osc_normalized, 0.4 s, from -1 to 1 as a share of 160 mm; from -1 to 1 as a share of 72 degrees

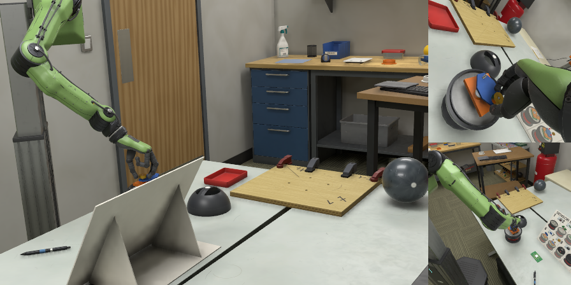R 267 -500 883, 2 -11 -99, 97 -24 5, 30, tips 16 24 124, 24 68 125, 6 69 125, -10 40 62. Base. Camera 133 -2298 1446, 20 95 -25, 97 -22 -5

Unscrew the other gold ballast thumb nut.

[0.002, -0.003, 0.003, 0.075, -0.019, -0.596, 0.36, 0.000, 0.000, 0.000, 0.000, 0.006, 0.000, 0.000, 0.000, 0.000, 0.000, 0.002, 0.009, 0.000, 0.000, 0.000]
